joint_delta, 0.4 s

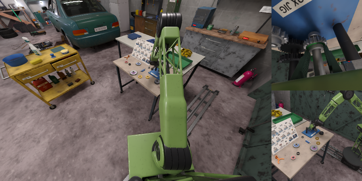R joints 7 53 98 -85 34 133, 961 -249 68, 28 -60 -75, 90 43 -1, 41. Torso joints 676. Base. Camera 15 187 794, 65 -7 -76, -11 -99 0

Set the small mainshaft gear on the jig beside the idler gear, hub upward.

R504502500502487502490 T498 B500500500
